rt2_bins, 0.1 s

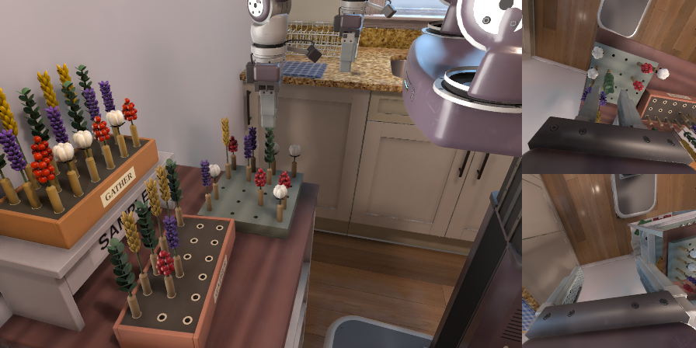R 285 -301 247, 0 0 -100, 0 100 0, 94. L 406 16 202, -1 0 -100, -19 98 0, 34. Base. Camera 196 694 511, 27 -80 -54, -95 -32 -1

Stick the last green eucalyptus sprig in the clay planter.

0 128 128 128 128 128 128 0 127 128 121 128 128 128 163 128 128 128
